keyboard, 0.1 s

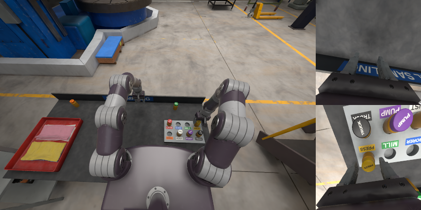R 333 789 376, 0 100 0, -100 0 1, 62. L -156 750 554, 0 100 0, -100 0 2, 54. Base. Camera 879, 0 82 57, 100 0 0

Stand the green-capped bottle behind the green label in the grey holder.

R> a5 r12 w5
